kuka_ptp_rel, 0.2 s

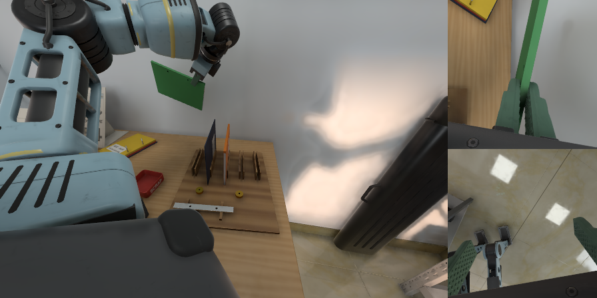R joints 10 127 32 104 123 -85 31, 471 -372 186, 0 0 -100, 0 -100 0, 110. L joints 22 131 17 87 -97 104 -43, 447 626 322, -10 73 -67, 74 51 44, 8. Torso joints 287. Base. Head 56 33. Camera 200 74 408, 47 70 -54, 83 -56 0

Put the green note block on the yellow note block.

R: PTP_REL {A1 -0.03, A2 0.01, A3 0.01, A4 -0.10, A5 0.02, A6 -0.03, A7 -0.07}
L: PTP_REL {A1 1.51, A2 -0.24, A3 -5.71, A4 0.86, A5 -2.10, A6 -0.98, A7 6.74}
L: GRIP(0.0)
